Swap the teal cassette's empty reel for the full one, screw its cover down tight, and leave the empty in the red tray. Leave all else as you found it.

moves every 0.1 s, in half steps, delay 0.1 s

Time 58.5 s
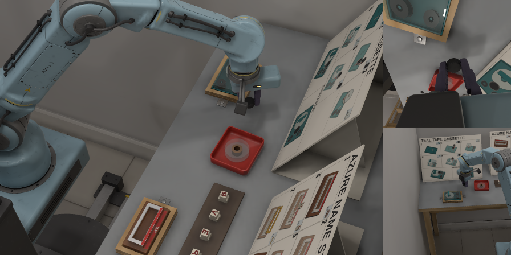C552 R513777483500600500598500520023e442687467

R488484544500400502500e499498486
R487490546500396500500
R487496546500400500500
R484500550500408500500
R487506546500422502500
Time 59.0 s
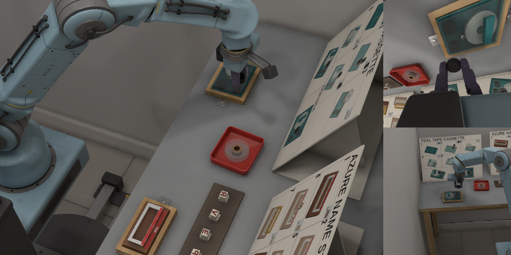C552 R510773495500600500541500591023e441687465

R492512533500446502500
R497518518500472500500
R497512506500488500500
hold
hold
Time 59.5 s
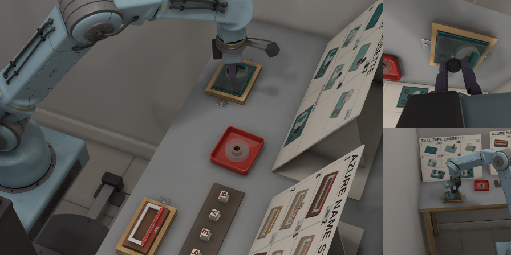C552 R507776502500600500498500600023e443688465

hold
R502504500
R502508500500500498500
R500512500
R500512500
R500510500
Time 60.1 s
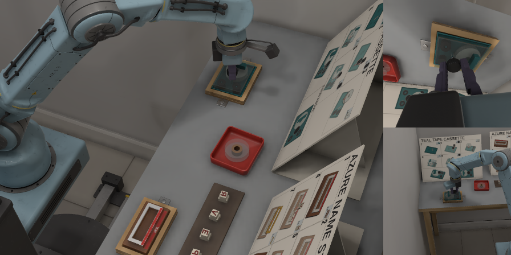C552 R507777502500600500498500600023e444689465

R500510500
R500508500
R500508500
hold
hold
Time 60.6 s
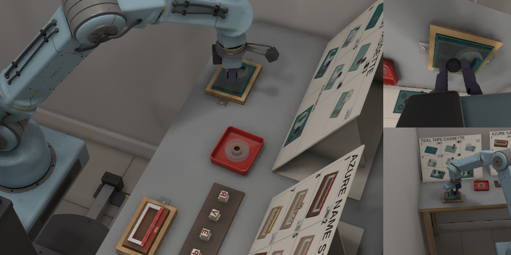C552 R507780502500600500498500600023e445690465

R500502498
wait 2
R500504498498504500500
R498504500500526500500
R496504499500554500500
R492504500500580500500
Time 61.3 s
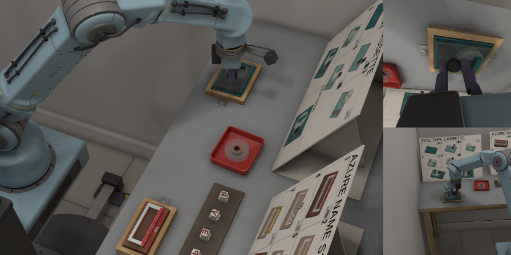C552 R507780502500600501512499599023e445689466

R491504502500598500500
R491502504500606500500
R493502507502610500500
R494502509502610500500
R496502509502610500500
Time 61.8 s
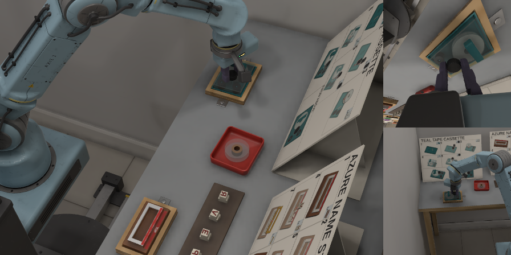C552 R505780504500600500587500550023e441686473

R498502510502612500500
R500502510500610500500
R504502511500612500500
R504502509502612500500
R507502507502614498500
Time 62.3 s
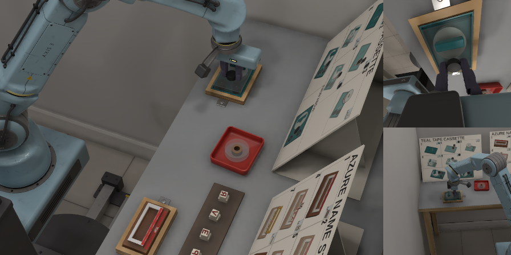C552 R505780507500600500586500449023e439686483

R509502506500612500500
R509502504500612500500
R510502502502612500500e501508527
R510502500502612500500
R511502498502616500500
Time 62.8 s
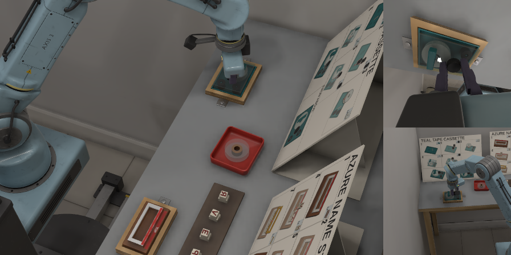C552 R508780508500600500497500400023e438687492

R509502496502614500500
R507502493502612500500
R508502491502612500500
R506502491502614500500
R504502491502614500500
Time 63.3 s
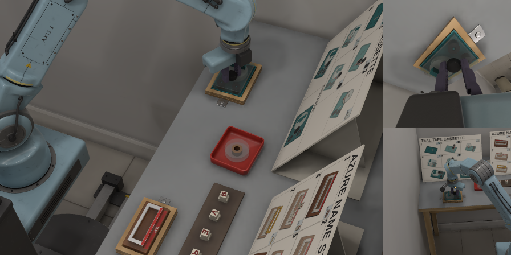C552 R510780506500600500411500455023e437690501

R502502490502612500500
R498502489502612500500
R496502489502614498500
R494502491502612498500
R493502493500612500500
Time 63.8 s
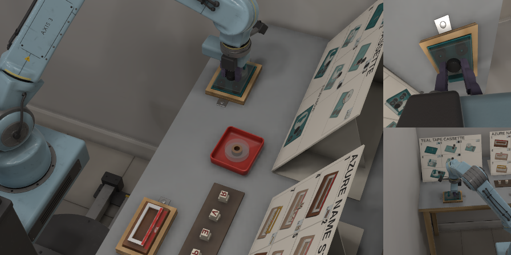C552 R510780503500600500418500557023e436694511

R491502494500614500500
R491502496500614500500
R488502498502612500500
R488502500502614500500
R490502500500598500500
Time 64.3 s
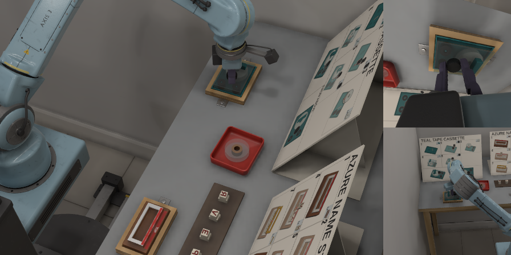C552 R507780502500600500511500599023e433700524

R493502503500576502500e498540542
R496502501500546500500
R498502500500518500500e501518516
R500502500
hold
